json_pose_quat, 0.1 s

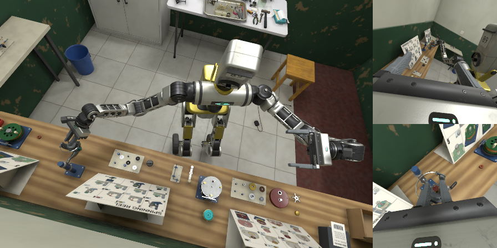R 266 -768 203, 50 -61 -62, -77 -64 0, 23. L 415 166 546, -11 -98 -15, -98 8 19, 110. Base. Camera 625 -291 1161, -44 11 -89, 4 99 11
{"right": {"position": [0.266, -0.768, 0.203], "rotation": [0.187, 0.814, -0.381, 0.397], "gripper": 0.023}, "left": {"position": [0.415, 0.166, 0.546], "rotation": [0.525, 0.557, -0.516, 0.384], "gripper": 0.110}, "base": [0.000, 0.000, 0.000]}

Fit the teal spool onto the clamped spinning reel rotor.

{"right": {"position": [0.260, -0.757, 0.217], "rotation": [0.186, 0.815, -0.379, 0.397], "gripper": 0.029}}
